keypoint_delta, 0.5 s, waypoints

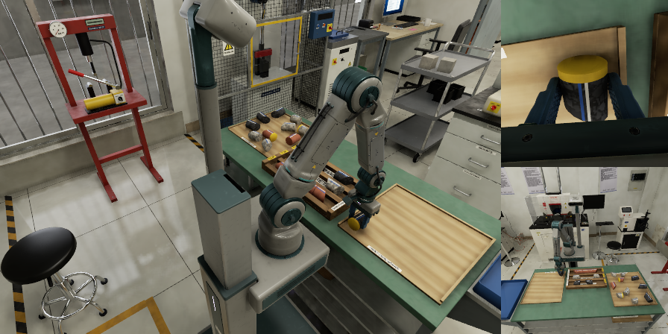R 399 843 766, 0 100 0, -54 0 84, 50. Base. Camera 886, -1 60 80, 100 1 0

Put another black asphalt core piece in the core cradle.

R498484502494500510506500490
